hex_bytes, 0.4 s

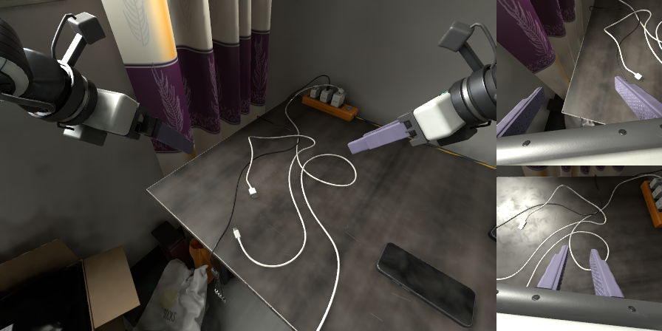R 230 284 360, -35 79 50, 82 0 57, 39. L -179 274 358, 21 79 58, 94 0 -34, 128. Base. Head 5 44. Camera 435, 0 69 72, 100 0 0

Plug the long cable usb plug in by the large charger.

800800800800800800B118008008008008008000008517FF750800800
